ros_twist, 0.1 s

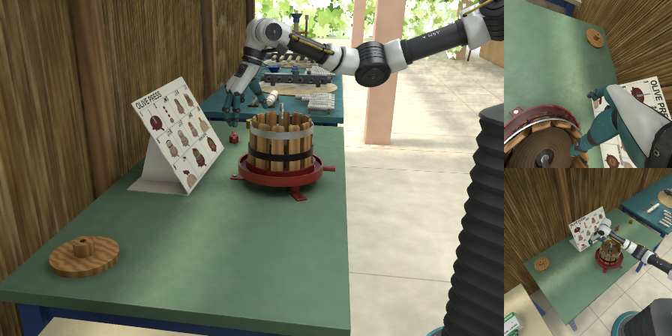R 458 -625 232, -28 -4 -96, 96 -3 -28, 96, tips 15 -12 123, 24 104 125, 6 106 125, -10 40 66, -21 39 60. Base. Camera 1242 374 560, -58 -73 -36, -78 62 0

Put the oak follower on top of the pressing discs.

twist: {linear: {x: 0.002, y: -0.002, z: -0.003}, angular: {x: 0.00, y: 0.00, z: 0.00}}
gripper: {position: 0.096}
thumb: {thumb_x: 0.000, thumb_y: 0.000, thumb_z: 0.000}
index: {index_x: 0.000, index_y: 0.000, index_z: 0.000}
middle: {middle_x: 0.000, middle_y: 0.000, middle_z: 0.000}
ring: {ring_x: 0.000, ring_y: 0.000, ring_z: 0.000}
little: {little_x: 0.000, little_y: 0.000, little_z: 0.000}
cmd_vel: {linear: {x: 0.111, y: -0.034}, angular: {z: 0.14}}
